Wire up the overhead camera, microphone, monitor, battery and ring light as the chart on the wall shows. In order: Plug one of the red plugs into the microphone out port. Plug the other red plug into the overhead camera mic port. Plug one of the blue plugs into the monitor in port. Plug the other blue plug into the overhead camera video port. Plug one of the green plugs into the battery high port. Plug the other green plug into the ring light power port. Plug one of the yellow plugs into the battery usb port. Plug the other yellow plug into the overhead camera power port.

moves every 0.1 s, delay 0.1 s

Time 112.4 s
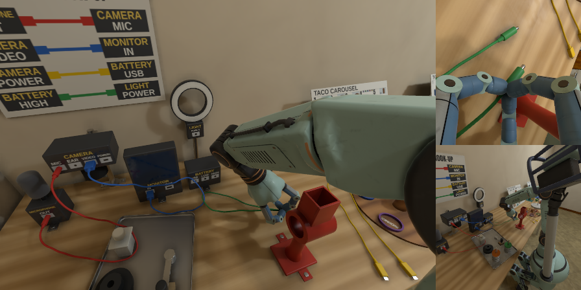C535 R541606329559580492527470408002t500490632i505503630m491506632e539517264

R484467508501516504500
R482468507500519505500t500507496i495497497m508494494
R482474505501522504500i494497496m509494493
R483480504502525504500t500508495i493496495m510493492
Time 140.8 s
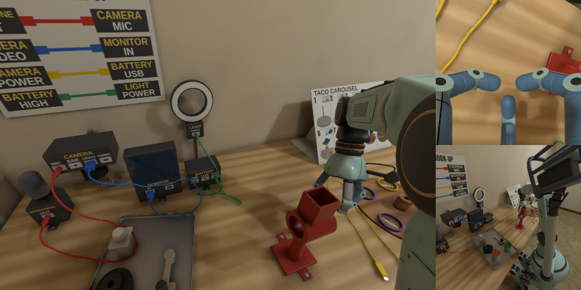C535 R580604323494589454403484483021t500481633i516509633m484509632e550521277

R532505469490481508500
R525506472492484507500
R514511476495488504500
R505516482499492501500
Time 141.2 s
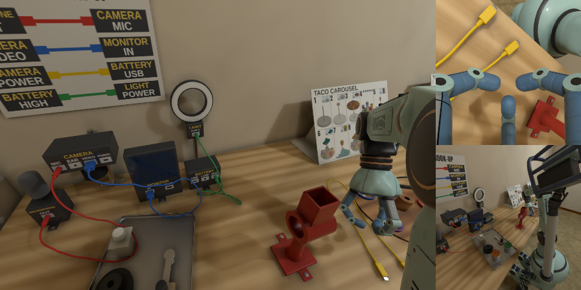C535 R590606311496583444411472465021t500481633i516509633m484509632e552522277

R500511490
R500503498500498499500
hold
hold
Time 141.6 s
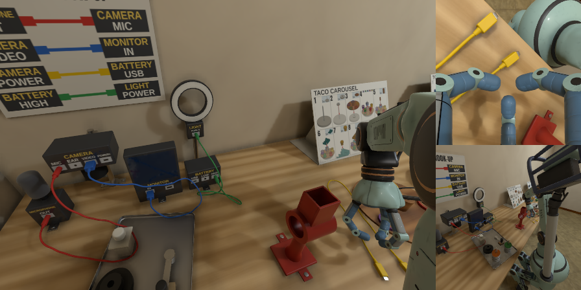C535 R591610308499583444413471460021t500481633i516509633m484509632e551521276

R501507494500502500500
R503515489500504500500
R505517487500504500500
R505517487500503500500
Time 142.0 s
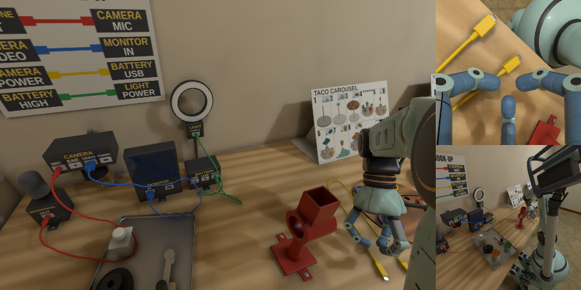C535 R592615304496582444411471464021t500481633i516509633m484509632e552521276

R502517488500502500500
R500516491
R500510495
R500504498
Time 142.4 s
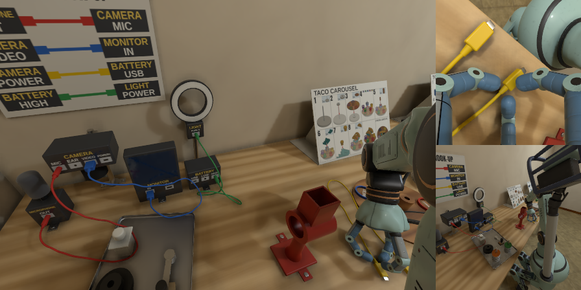C535 R592621300495582444411471465021t500482632i516509633m484509632e553522277

hold
hold
R499502499t500505500i496498500m504498500
R499501499
Ri496498500m504497500
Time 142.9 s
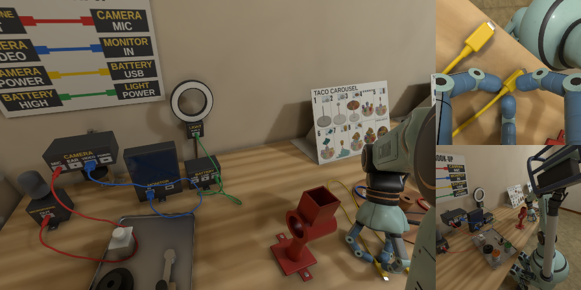C535 R592621300496583444411472465019t500483632i515509633m485509632e553521277

Rt500504501i496498500m504497501
Ri496498500
R500500500t500504500i496497500m504497500
R500496500t500505500i496497500m505497500
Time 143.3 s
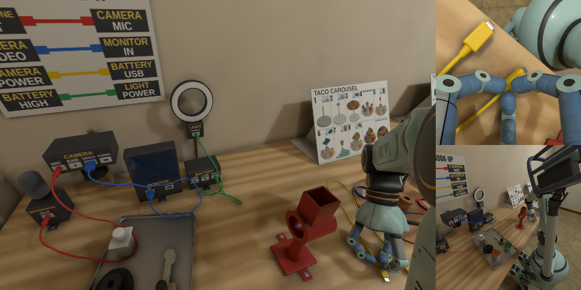C535 R592621300495583444411471465006t500489633i510506633m490506633e553521277

R500492500t500501499i499500499m501499499
R500487500t500505496i495497496m506496495
R501482500t500506496i493496496m508494494
R501477500
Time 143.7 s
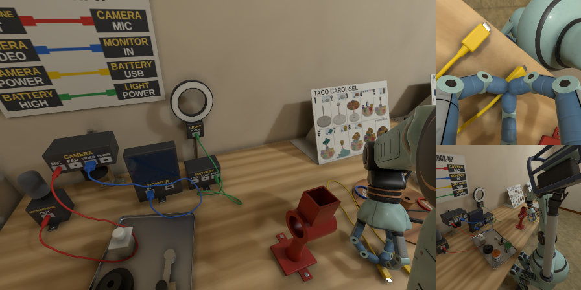C535 R592618300495583444411471465003t500491633i507504632m491506633e552521275

R500475500t500507496i494497497m509494494
R499483500i494497496m509494493
Rt500508495
Rm509493492
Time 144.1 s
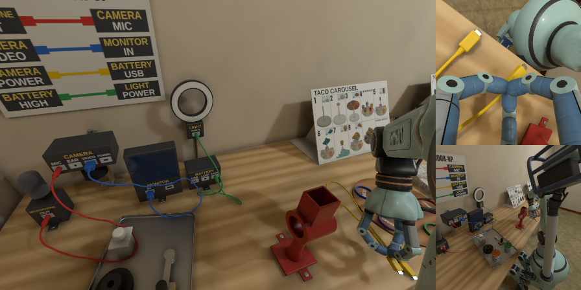C535 R592609300495583444411471465001t500491634i505503632m492506634e550519272

Ri494496495
R500498502
R497488510501503499500
R493476520502506499500
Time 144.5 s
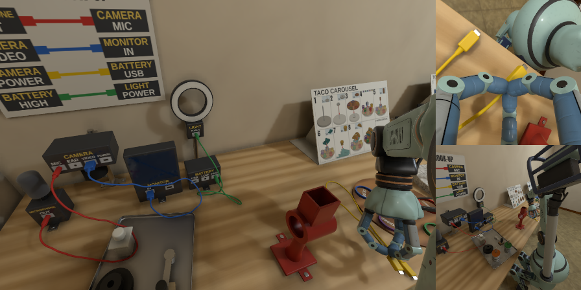C535 R592608301495583444411471466001t500491634i505503631m492506634e550519272

R487468528502511499500
R482467534503515500500t500508494i493496494m510492491
R478471535503519500500t500509493i492495493m511492490
R475476534504523499500t500510493i491494493m512491490
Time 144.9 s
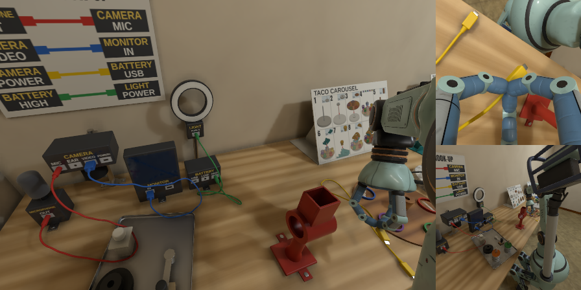C535 R587596312489585448406474478001t500491634i505503631m492506634e550520273

R471480533504526498500m512491489
R468483531504528499500
R464483529503530499500
R460483526502532500500
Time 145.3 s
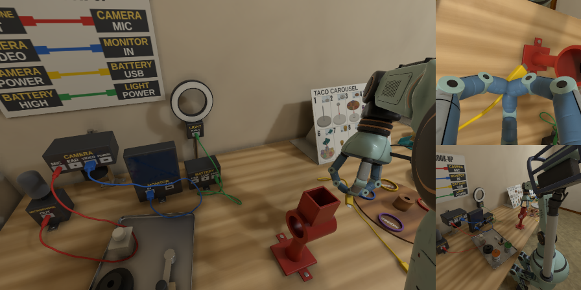C535 R572586328472588462404477517001t500491634i505503631m492506634e550521275

R455485521500533501500
R452488518499533502500
R452492515500533502500
R452495514501534502500
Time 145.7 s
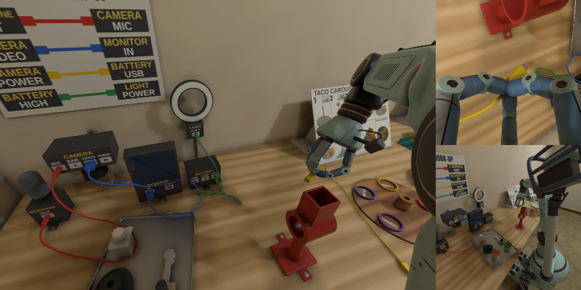C535 R552580338458588479423477560001t500491634i505503631m492506634e546518269

R453497510501534502500
R454500507501533501500
R453502505501534502500
R454504503502533503500
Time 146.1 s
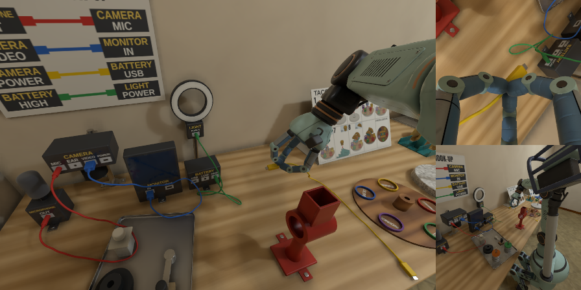C535 R532579343452588503461476589001t500491634i505503631m492506634e541515255

R457507503502532504500
R461510503501531505500
R465512503501529504500
R469513503502526502500
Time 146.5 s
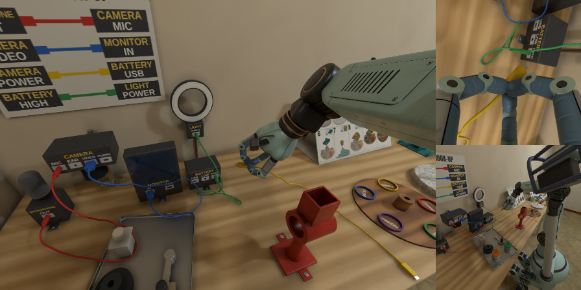C535 R514583345455585526506474596001t500491634i505503631m492506634e543513242

R472511502503522501500
R475509500503519501500
R476508499503517502500
R478507499502515503500
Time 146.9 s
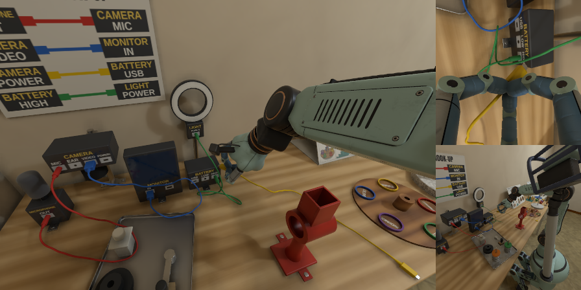C535 R502587346464584542537471589001t500491634i505503631m492506634e548513239

R481508499502513503500
R483510499502512502500
R484510500502511502500
R485510502502509501500
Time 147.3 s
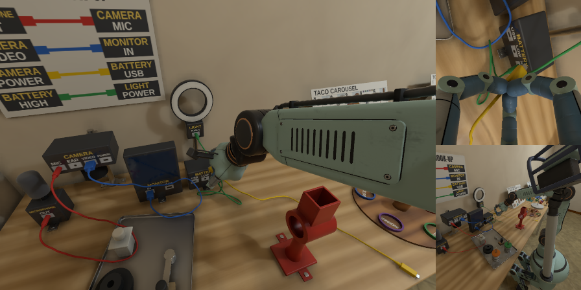C535 R494591346471581551554470579001t500491634i505503631m492506634e551513242

R485511502502509501500
R486512502502508501500
R486513502502508502500
R486515503502508502500
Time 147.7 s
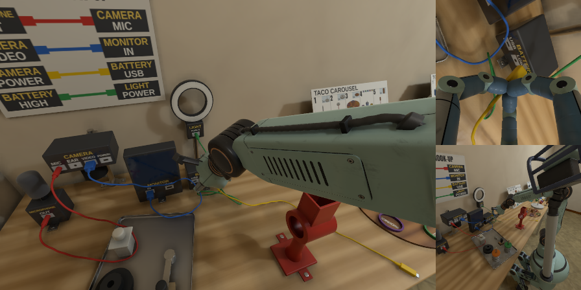C535 R488596347476579556564469571001t500491634i505503631m492506634e550513248

R486518504502508502500
R488522504502507503500
R489525503501506505500
R491525502499504506500
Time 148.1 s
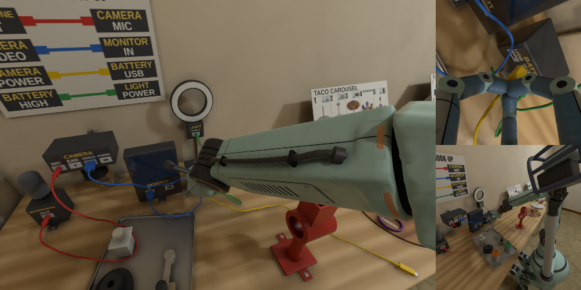C535 R483603349480577560571469563001t500491634i505503631m492506634e546514253

R495515501499502504500t500509494i492495494m511492491
Rt500508494i494496495m509493492
R500500500
hold
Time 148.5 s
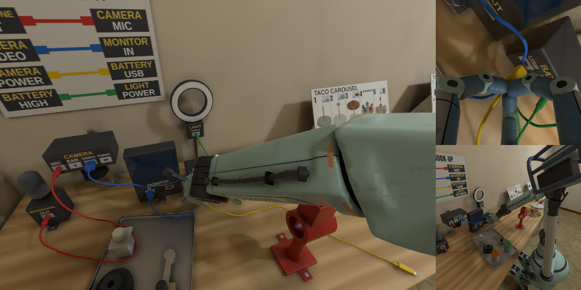C535 R480610349478577561575474560001t500491634i505503631m492506634e543515257

R501500501
R507501503499501500500
R513503505498502499500
R511505506
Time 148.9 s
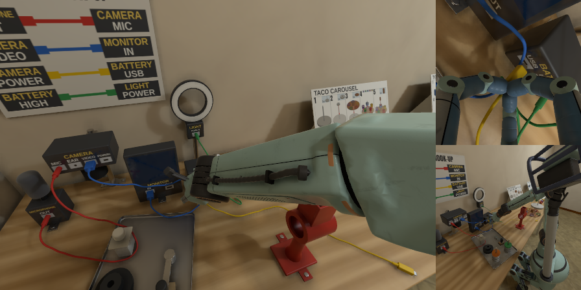C535 R482610350479577560576474560001t500491634i505503631m492506634e543515257

R504506505499501499500
R498504503
R493501501
R490499498
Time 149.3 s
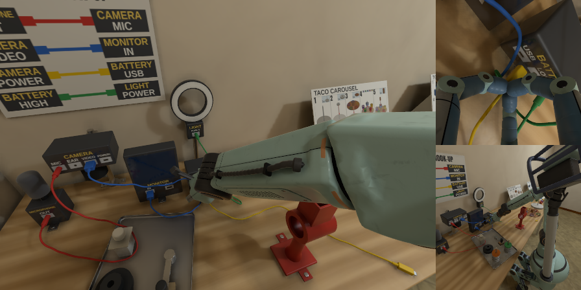C535 R484612352480578559576474559001t500491634i505503631m492506634e542515259

R490498497
R494498498
hold
hold
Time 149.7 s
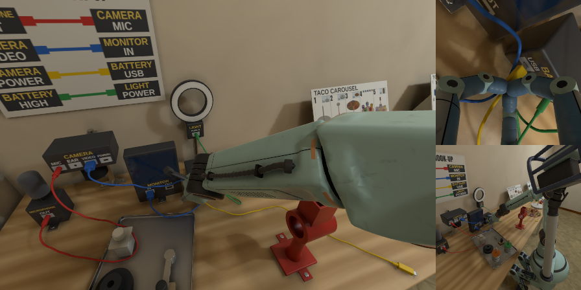C535 R480612351480578559576474559001t500491634i505503631m492506634e541516260

R500501500
R500502501
R501504503
R501505504
R501505505
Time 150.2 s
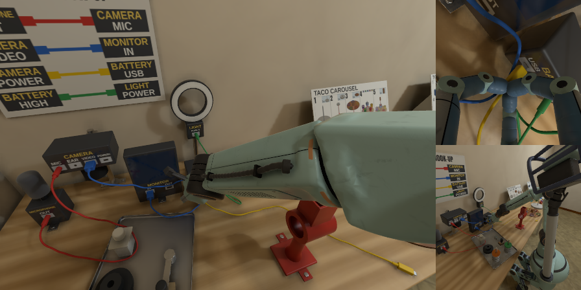C535 R480613352480578559576474559001t500491634i505503631m492506634e541516260

R501505506i493496495m510492491
R499502507t500509494i492495495m511492491
R497499507t500510494i491495494m512491490
R496497508t500510493i491495493m512491489
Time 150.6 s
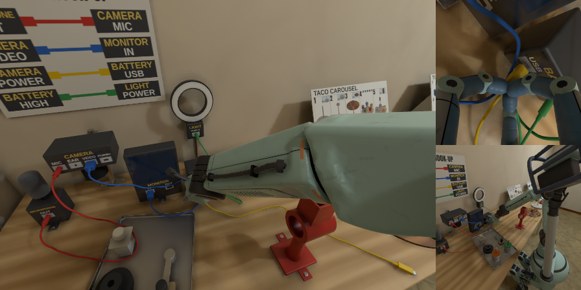C535 R481614353480578559576474559001t500491633i505503631m492506634e539516262

R495497509
R496499508
hold
R499500502
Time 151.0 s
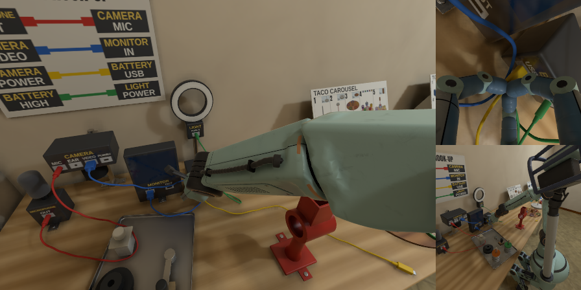C535 R480613354481578559576474559001t500490633i505503630m492506634e539517263

R500500499
R501501499
hold
hold
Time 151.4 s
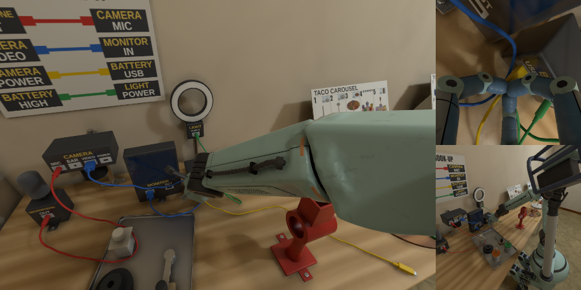C535 R480613353480578559576474559001t500491633i505503631m492506634e540516261

Ri491495494
Rt500506495i495497496m507494492
R501500500t500497498i504502500m499499497
Rt500492499i510506501m493503498
R501498499t500491500i511507502m491503499
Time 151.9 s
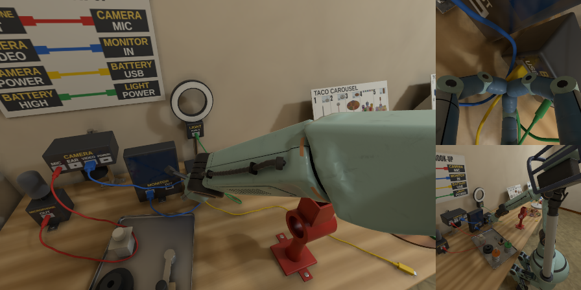C535 R481613353481578559576474559003t500489632i507503630m492506632e540516261

R501495497m493503501
R502490493i503502501
R503484489
R504478486
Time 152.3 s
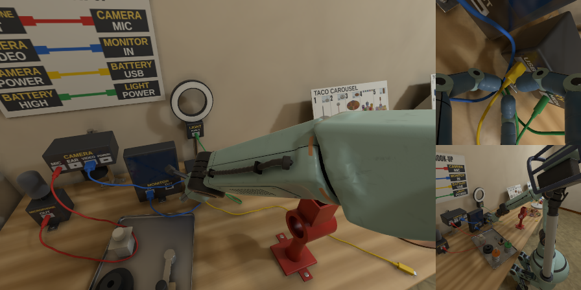C535 R481610351480578559576474559021t500481633i516509632m484509632e543515258

R505477485
R503485490
hold
hold
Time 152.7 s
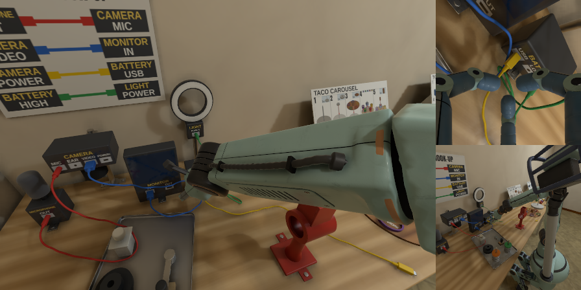C535 R483602346480578559576474559021t500481633i516509632m484509632e547514253

R500500500
R503498499
R512494496498504499500
R522491493495510499500
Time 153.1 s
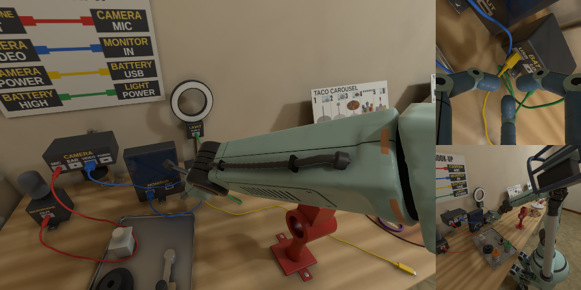C535 R484602346481578559577474559021t500481633i516509632m484509632e549514251

R532492497495515500500
R538495504495519500500
R544497508495523500500
R547497509496525501500
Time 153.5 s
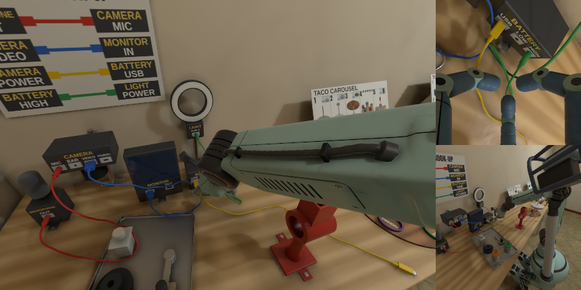C535 R499599346495583556589478541021t500481633i516509632m484509632e550513247

R551498508496528501500
R553499506496529501500
R554500503496530501500
R554501500496529500500
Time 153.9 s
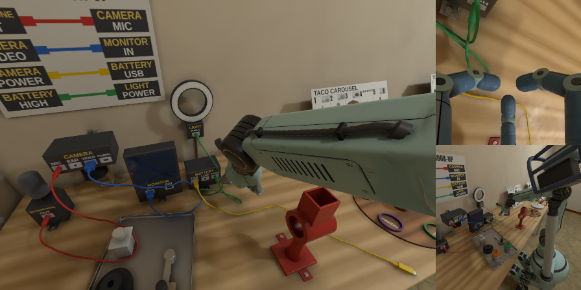C535 R519598348512586550598482508021t500481633i516509632m484509632e549513245

R555502498496529499500
R554503496496530499500
R553504491496530499500
R552504487496529499500
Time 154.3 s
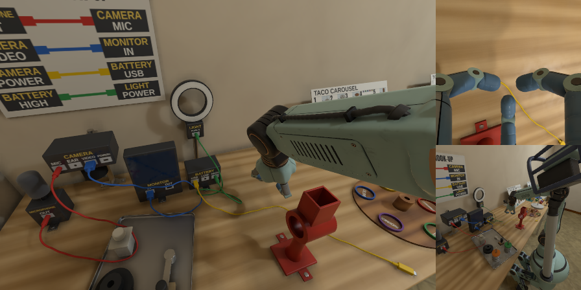C535 R543599347530589535593482467021t500481633i516509632m484509632e545513246

R552504482496530499500
R550504477496530499500
R547504472497530499500
R544504468497530499500
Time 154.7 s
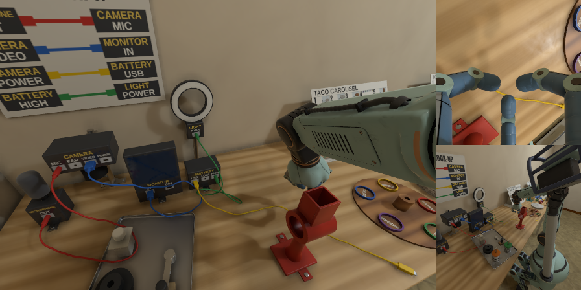C535 R568601337541591512566479428021t500481633i516509632m484509632e542514248

R540503465497529499500
R536503463497528499500
R532504463498527499500
R528505465499525499500
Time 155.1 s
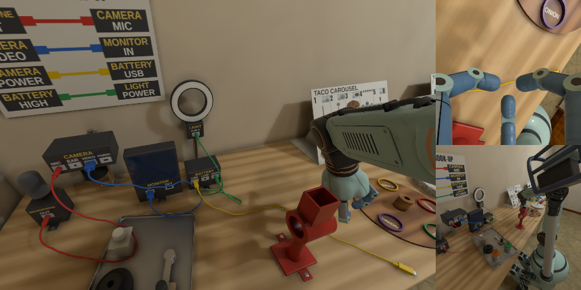C535 R582602323541591493535477409021t500481633i516509632m484509632e540514248

R524507467499522498500
R521510470500519498500
R518515478501513498500
R515518486502506498500
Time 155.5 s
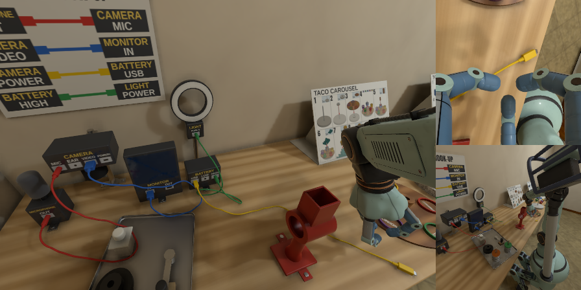C535 R594606307537590479501477403021t500481633i516509632m484509632e538514249

R509512493
R503504497
hold
hold
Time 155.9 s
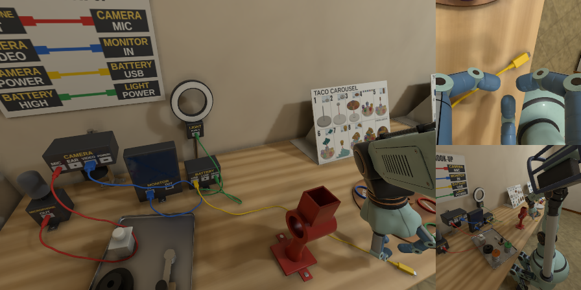C535 R597610304538590479497478402021t500481633i516509632m484509632e538514249

R505507498
R511515494499500499500
R513518493499500498500
R512517493499500498500
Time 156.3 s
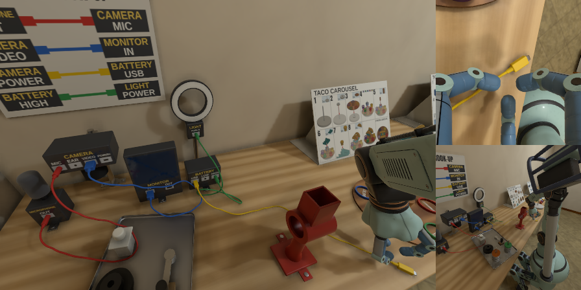C535 R599614303539590478497477403021t500481633i516509632m484509632e538514251

R510517494
R508516495
R505510497
hold
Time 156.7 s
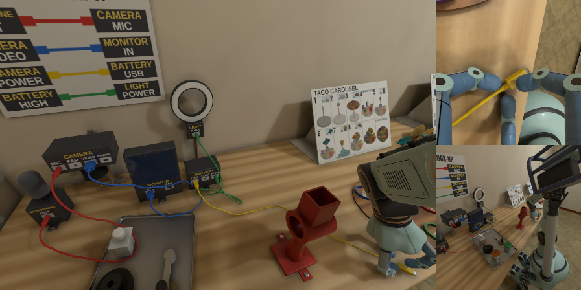C535 R604622300540589477497477403021t500482632i516509632m484509632e540515256

Rt500500501
hold
Rt500504501i496498500m503498501
hold
Rt500504500i496497500m504498500
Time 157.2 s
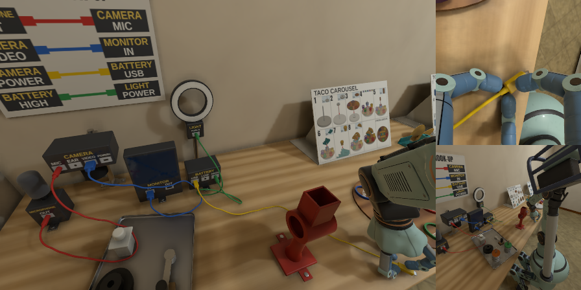C535 R604622300540589477497477403016t500485632i514508632m486508632e540515256

Rt500504500i496497500m504497500
Rt500504500m500500501
Rt500504500i495498500m499500500
Rt500499500i495497500
hold
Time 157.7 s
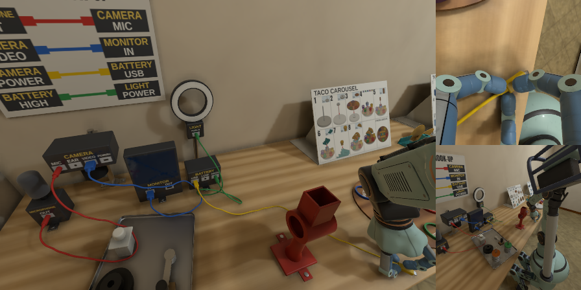C535 R605621300540589477497477403011t500488633i511507633m487507633e540515256

Ri495497500
Rt500502499i498499498m502499499
Rt500505497i494496495m507497496
Rt500508495i490494492m510495493
Rt500508495i490494494m511493492
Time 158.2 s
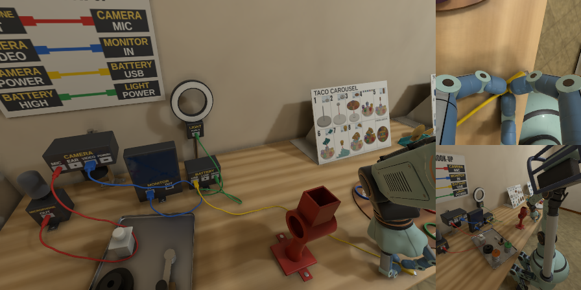C535 R604622300540589477497477403007t500489632i508505630m488508632e540515256

R500498500i495497498
R500493500t500504498i497498500m505496497
R500487500i497498499
R500482500t500505497m506496496
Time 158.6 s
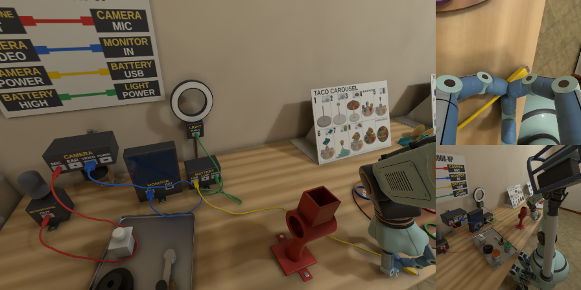C535 R604620300540589477497477403002t500491632i505503629m491506631e540515255

R500477500i496498498
R500474500
R500483500
R500494500
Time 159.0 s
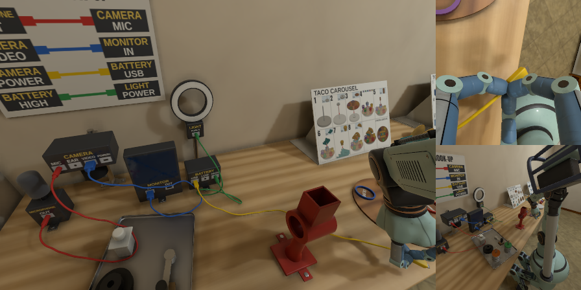C535 R604610300540589478497477403002t500491632i505503630m491506632e537514250

hold
hold
R497497516500495500500
R494493532500490501500
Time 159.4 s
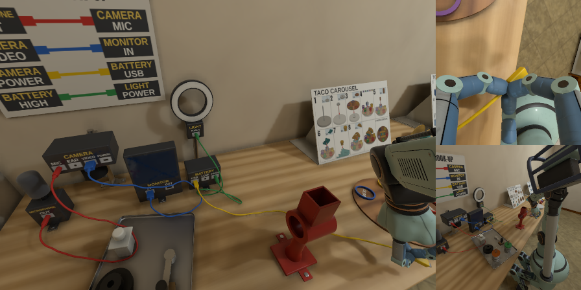C535 R604609303541589479500477403002t500491632i505503630m491506632e537514251

R490490542500487501500
R485489546501485501500t500506496i495497497m507495494
R479488546502483501500t500507496i494496496m508494494
R475488543502482502500t500508495i493495495m509494493
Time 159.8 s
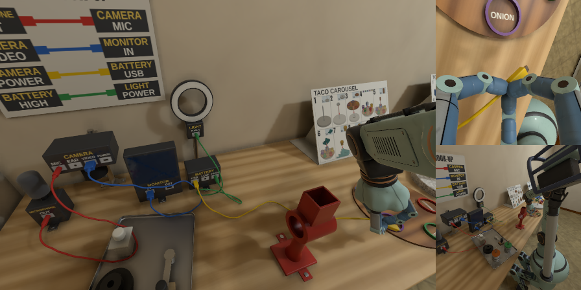C535 R598604322543589488521477405001t500491632i505503630m491506632e540515255

R473487538501481501500
R472488534501481500500m510494492
R471488531501480500500t500508495
R470488528501481500500
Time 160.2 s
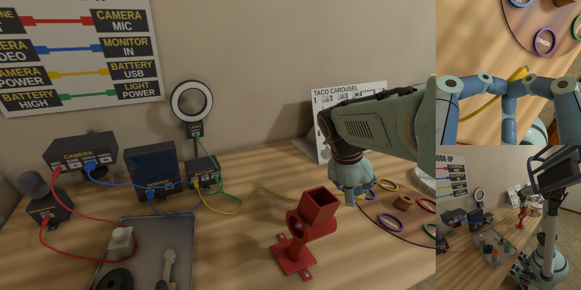C535 R586599338544590501547478415001t500491632i505504630m491506632e541515256

R469489525501481499500
R467490523500481499500
R462491521500481499500
R459492519501482499500
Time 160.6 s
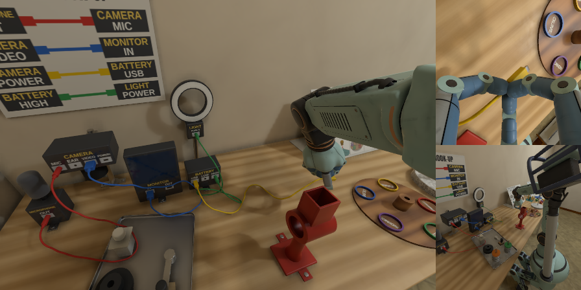C535 R571594348544589514569477431001t500491632i505504630m491507632e542515256

R454493515501482500500
R449494511500482500500
R447494505500483499500
R446494500500483499500
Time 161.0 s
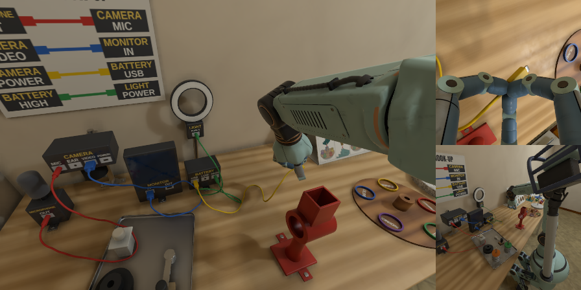C535 R549591354541588526584475452001t500491632i505504630m491507632e543515256

R446492494500484499500
R447491490500485499500
R449490487500485500500
R450489485501485500500
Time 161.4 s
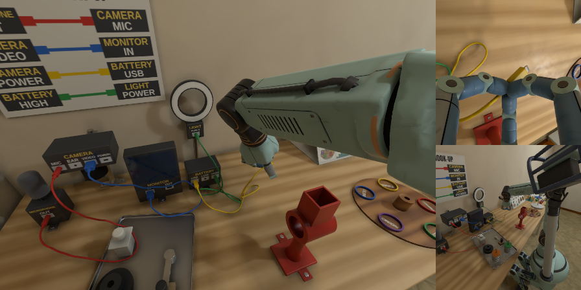C535 R529588351536587534592473470001t500491632i505504630m491506632e544514255

R450487483502485500500
R450487481502484500500
R451487481502484500500
R452487482502484501500
